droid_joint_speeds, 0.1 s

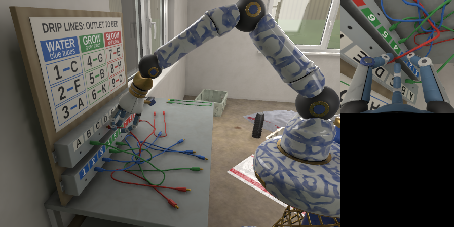R joints 35 38 26 90 -37 30 -81, 663 -187 172, 46 -18 -87, 1 98 -19, 19, tips 0 -18 147, 14 9 147, -15 9 147. Torso joints 513. Base. Camera 608 530 529, -16 -90 -40, -98 18 0

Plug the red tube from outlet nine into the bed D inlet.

[0.01, 0.00, 0.00, 0.01, 0.00, 0.00, -0.01, 0.86, 0.000, 0.000, 0.000, 0.000, 0.000, 0.000, 0.000, 0.000, 0.000, 0.000, 0.000, 0.000, 0.00]
